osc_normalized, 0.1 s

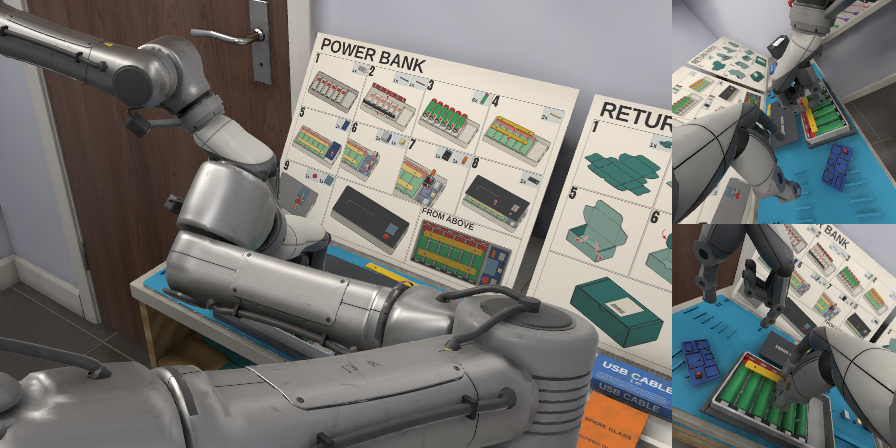R 595 15 43, 6 6 -100, 100 0 6, 0, tips 18 39 123, 19 61 125, 7 48 68, -11 46 60. L 636 129 82, 0 0 -100, -31 95 0, 47, tips 11 -7 134, 17 -94 136, 7 -47 80, -11 -43 71. Base. Camera 65 -489 604, 66 53 -53, 63 -78 0

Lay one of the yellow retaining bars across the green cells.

[-0.005, -0.002, -0.015, 0.028, 0.014, 0.000, 0.99, 0.000, 0.000, 0.000, 0.000, 0.000, 0.000, 0.000, 0.000, 0.000, 0.000, 0.000, 0.000, 0.000, 0.000, 0.000, 0.000, 0.000, 0.000, 0.08, 0.000, 0.000, 0.000, 0.000, 0.000, 0.000, 0.000, 0.000, 0.000, 0.000, 0.000, 0.000, 0.000, 0.000, 0.000]
